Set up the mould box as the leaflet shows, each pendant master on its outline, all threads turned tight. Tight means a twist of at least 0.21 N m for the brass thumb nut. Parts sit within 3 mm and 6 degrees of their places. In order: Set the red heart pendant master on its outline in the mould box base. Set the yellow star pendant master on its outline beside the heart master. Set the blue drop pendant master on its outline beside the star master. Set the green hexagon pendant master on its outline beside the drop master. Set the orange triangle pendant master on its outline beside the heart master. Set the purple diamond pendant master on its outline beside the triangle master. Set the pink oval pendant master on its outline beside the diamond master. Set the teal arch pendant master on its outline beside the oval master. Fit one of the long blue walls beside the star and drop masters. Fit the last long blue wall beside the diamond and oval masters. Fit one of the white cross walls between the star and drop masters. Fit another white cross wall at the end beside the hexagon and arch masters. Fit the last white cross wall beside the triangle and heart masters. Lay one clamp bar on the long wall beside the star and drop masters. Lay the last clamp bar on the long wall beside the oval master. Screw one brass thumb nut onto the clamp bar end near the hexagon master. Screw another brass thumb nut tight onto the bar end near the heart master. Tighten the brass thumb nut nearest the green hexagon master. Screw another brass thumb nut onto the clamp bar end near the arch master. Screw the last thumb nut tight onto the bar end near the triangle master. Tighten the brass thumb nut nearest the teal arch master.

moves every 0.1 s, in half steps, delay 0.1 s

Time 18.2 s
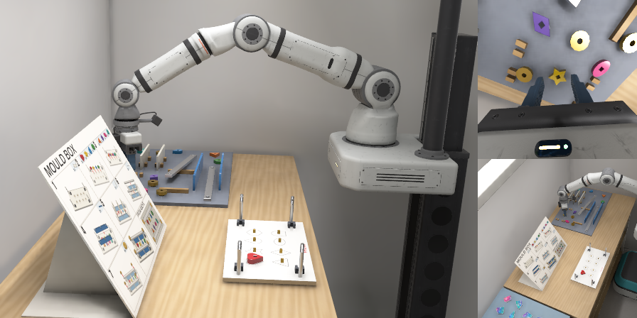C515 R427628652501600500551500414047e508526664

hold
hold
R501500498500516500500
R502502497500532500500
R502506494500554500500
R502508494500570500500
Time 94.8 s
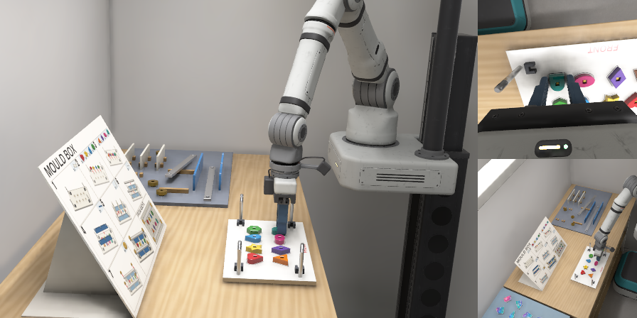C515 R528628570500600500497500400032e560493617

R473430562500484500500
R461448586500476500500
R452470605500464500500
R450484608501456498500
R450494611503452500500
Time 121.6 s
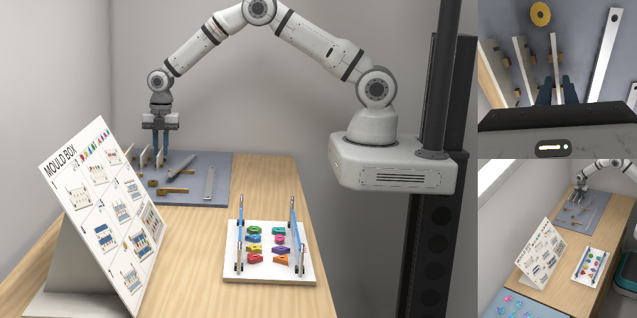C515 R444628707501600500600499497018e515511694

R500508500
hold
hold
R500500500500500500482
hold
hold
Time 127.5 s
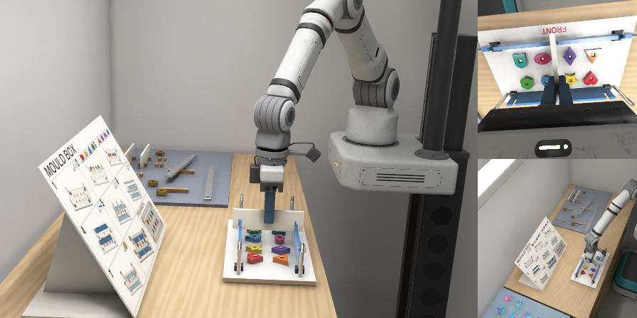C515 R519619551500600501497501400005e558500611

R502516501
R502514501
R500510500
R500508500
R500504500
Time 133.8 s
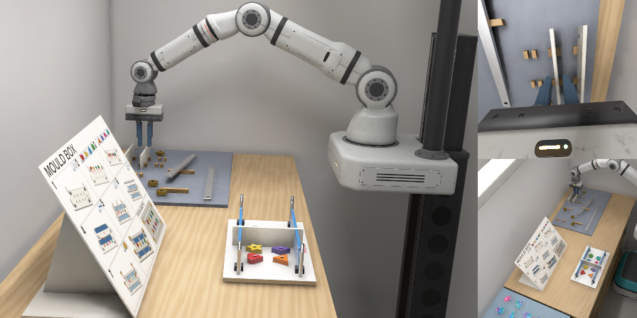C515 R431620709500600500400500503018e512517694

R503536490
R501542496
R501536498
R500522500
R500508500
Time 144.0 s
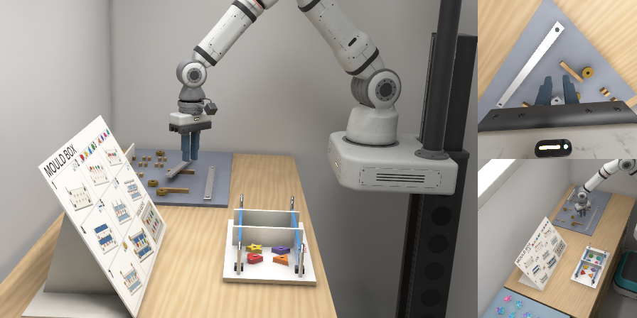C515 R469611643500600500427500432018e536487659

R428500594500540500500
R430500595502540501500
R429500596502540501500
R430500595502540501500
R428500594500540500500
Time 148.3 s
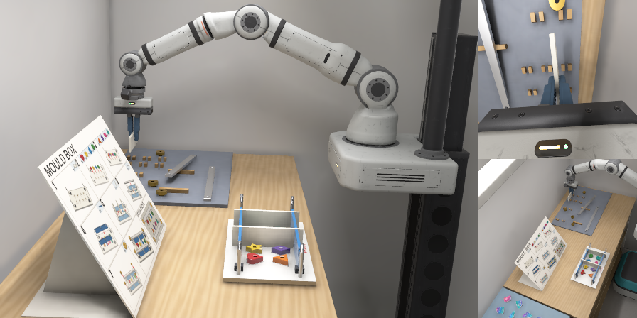C515 R426612695500600501400500500005e510519688

R557490393498480499500
R557496393498476499500
R558498391498472499500
R557498393500470500500
R557498393500468500500
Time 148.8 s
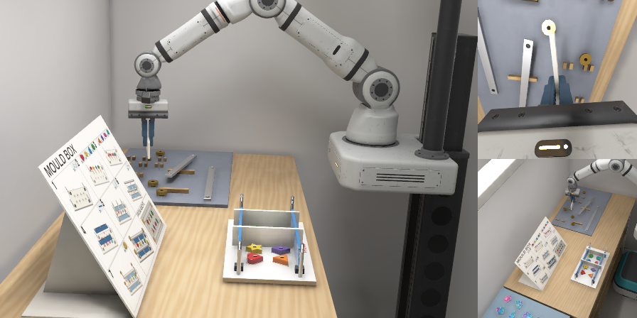C515 R440610668500600500402500481005e519503674

R557498393500466500500
R557500393498466499500
R557500393500468497500
R557500393500468500500
R557498393500468500500
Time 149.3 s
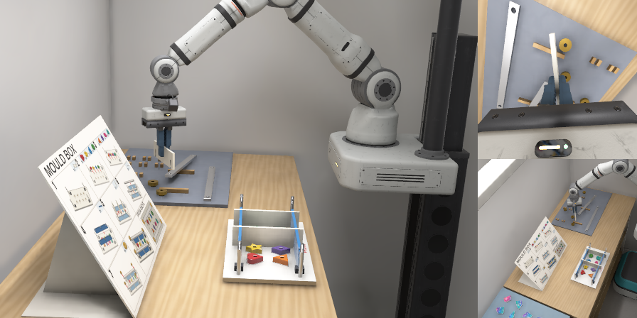C515 R456610639500600501413501451005e528495658

R559498394500466500500
R557498393498466499500
R557500393498468499500
R557500393498468499500
R557500393500468500500
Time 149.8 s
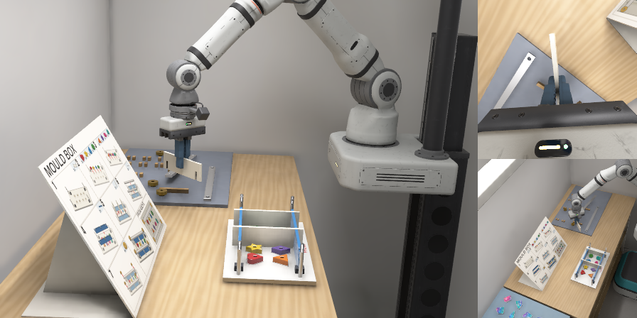C515 R471610613500600501430501429005e536492645

R557498393500468500500
R557498393500468500500
R557498393498466499500
R557500393498466499500
R557500393500468500500
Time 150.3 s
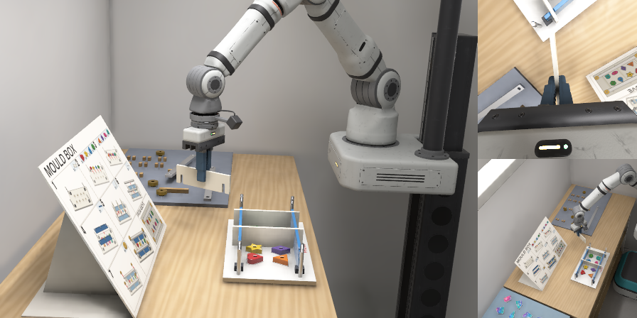C515 R484609589500600501451501413005e542493634

R557500393500468500500
R557500393500468500500
R557500393498468499500
R557500393498468499500
R557498393498470499500
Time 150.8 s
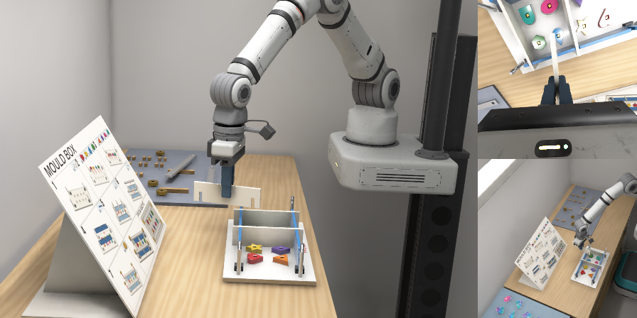C515 R498610562500600501476501403005e549498621

R557500393500474500500
R557500393500480500500
R556502394499486502500
R553508397497490500500
R549518407498494499500
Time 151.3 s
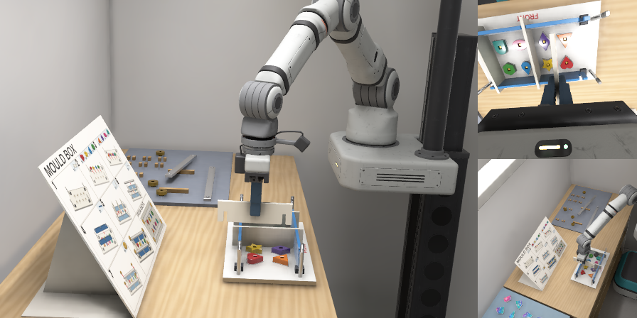C515 R514610533500600501496501400005e557509604

R534528436
R516534469
R505522494
hold
hold
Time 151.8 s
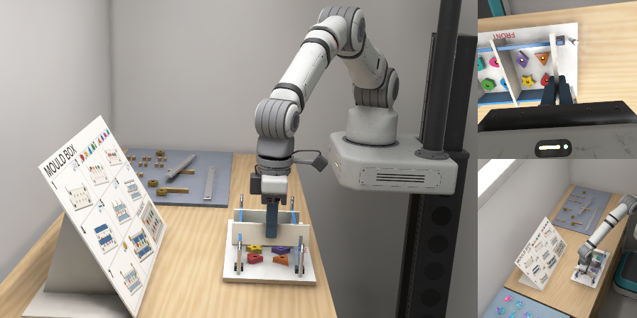C515 R519616524500600501497501400005e559517599

R499500502
R499500502
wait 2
R502502501
R500506503500498500500
R499508502
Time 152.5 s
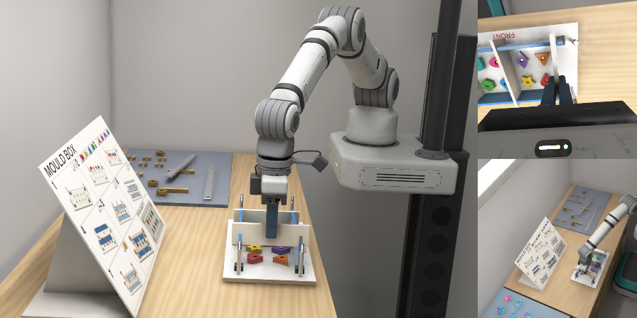C515 R519616525500600501497501400005e559517599

R499510502
R500512500
R500516500
R500518500
R500518500
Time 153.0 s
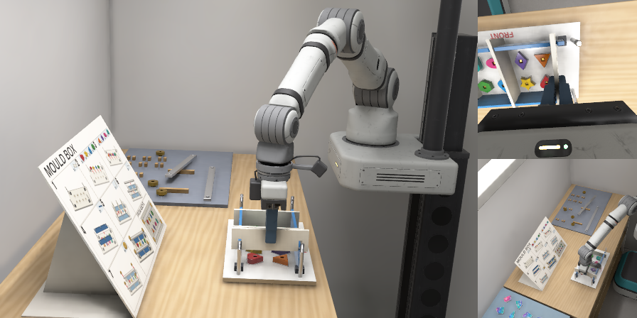C515 R519619525500600501497501400005e558519598

R500516500
R500512500
R500510500
R500508500
R500506500
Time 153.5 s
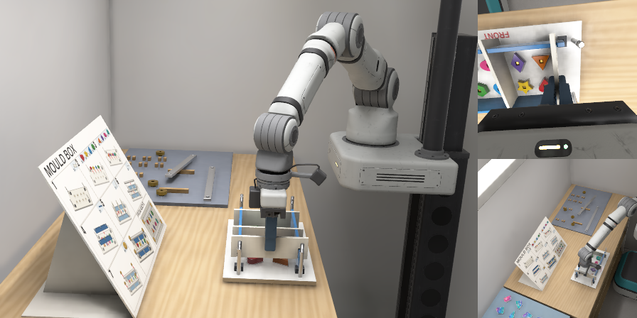C515 R519623525500600501497501400005e558521597

hold
hold
hold
R500506500
R500512500
R500518500
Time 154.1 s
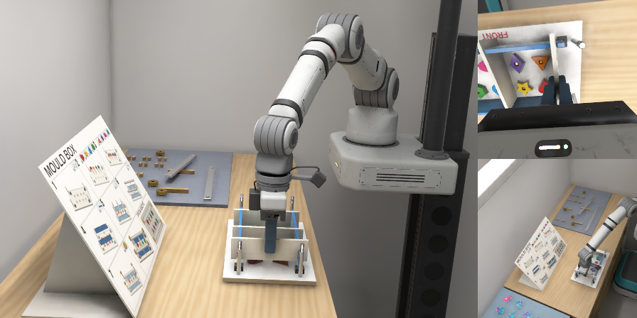C515 R519624525500600501497501400005e558521597

R500518500
R500516500
R500512500500500500510
R500506500500500500509
hold
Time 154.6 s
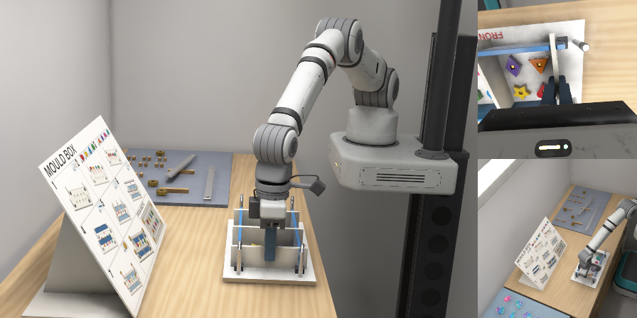C515 R519628525500600501497501400008e557524596

hold
hold
hold
R500484500
R500464503
R500434507
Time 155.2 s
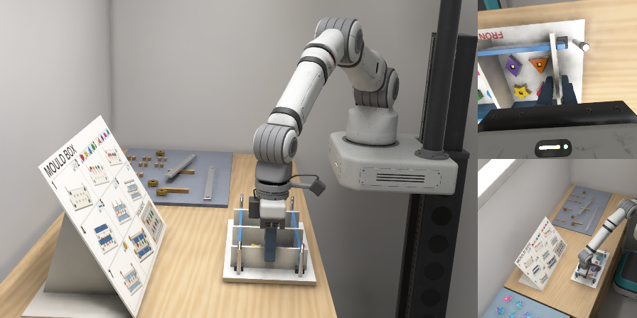C515 R519626525500600501497501400014e557522597

R497420520499498502518
R489428554499494502500
R482452592500490500500
R476476613501482498500
R474490619503474500500
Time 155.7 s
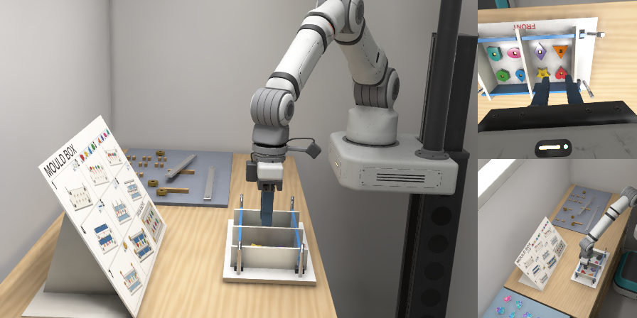C515 R515611540500600500504500400032e558504608

R474498619502466501500
R476500617500462500500
R476500617500460500500
R476500617503458500500
R476498617502458501500
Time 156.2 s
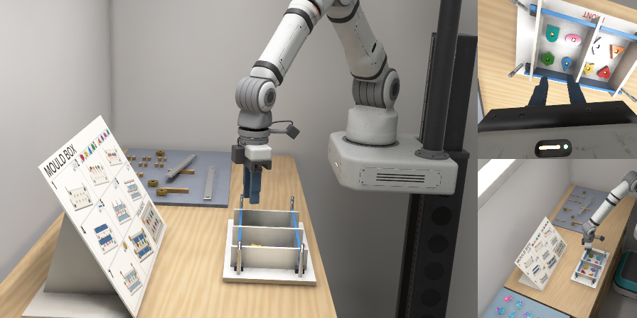C515 R509611570500600500536500407032e555491623

R477498616500458500500
R476500617500458500500
R476500617503458500500
R476500617503460500500
R477498616502460501500
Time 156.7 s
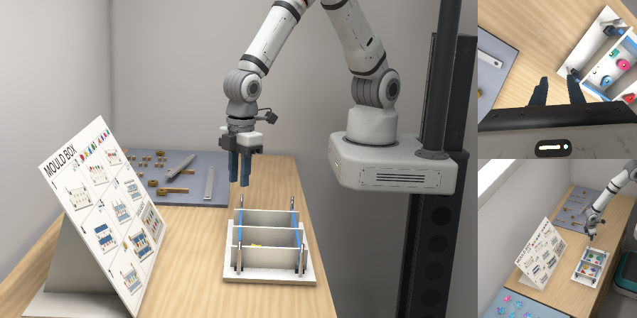C515 R502611599500600500567500425032e551483638

R476500617500458500500
R476500617500458500500
R474500616500458500500
R477500616502458501500
R477500616502458501500
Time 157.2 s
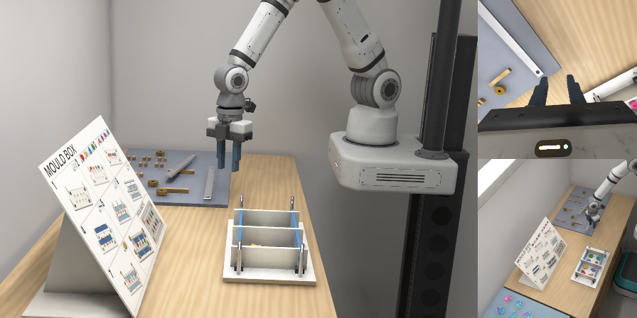C515 R497611625501600499587499450032e549480650

R476498617502458501500
R476500617503458500500
R476500617503460500500
R476502617502464501500
R476504617500470500500
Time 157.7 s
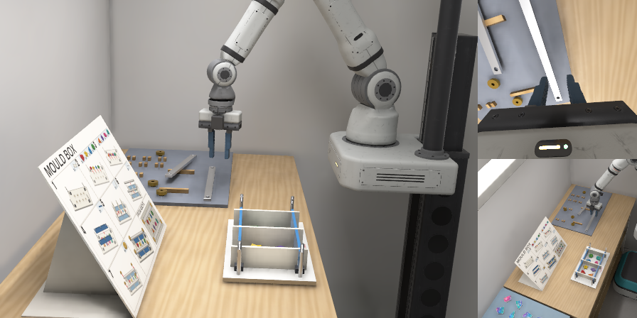C515 R490611654501600500599499483032e546478665

R476518613500478500500
R478530601502484501500
R485540569
R492536537502496501500
R499524512
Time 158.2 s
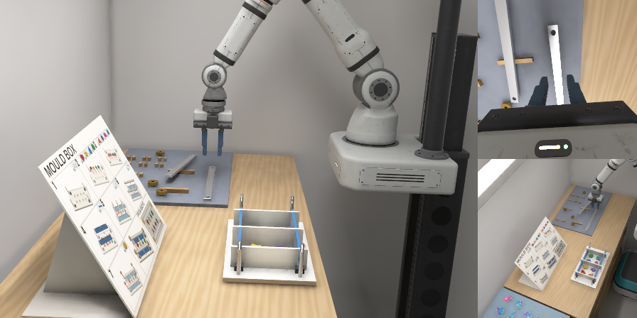C515 R485617677500600499600500498032e540481677

hold
hold
hold
hold
R500500477
